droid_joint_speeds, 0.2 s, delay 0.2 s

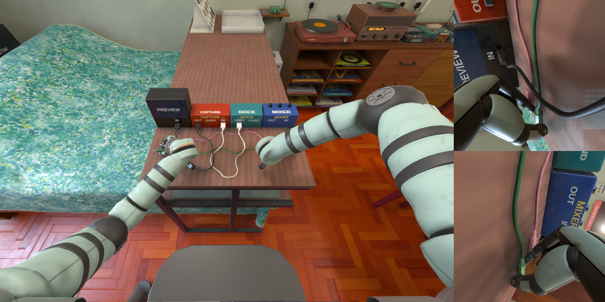R joints 90 33 -124 89 71 -97 113, 531 -263 11, 0 -77 -64, 100 0 -1, 12, tips 12 22 105, 13 56 105, 5 37 62. L joints 29 15 -29 88 1 -107 47, 531 258 13, 0 77 -64, -100 1 0, 12, tips 13 -22 104, 13 -56 105, 6 -37 62. Torso joints 282. Base. Head 0 49. Camera 115 0 571, 59 0 -81, 0 -100 0

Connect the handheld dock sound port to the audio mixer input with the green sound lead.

[0.00, 0.00, 0.00, 0.00, 0.00, 0.00, 0.00, 0.90, 0.001, 0.023, 0.002, 0.001, -0.017, 0.000, 0.000, 0.000, 0.000, 0.00, 0.00, 0.00, 0.00, 0.00, 0.00, 0.00, 0.88, 0.000, -0.010, -0.003, -0.001, 0.013, -0.001, 0.000, 0.000, 0.000, 0.000, 0.000, 0.000, 0.00, 0.00, 0.00]
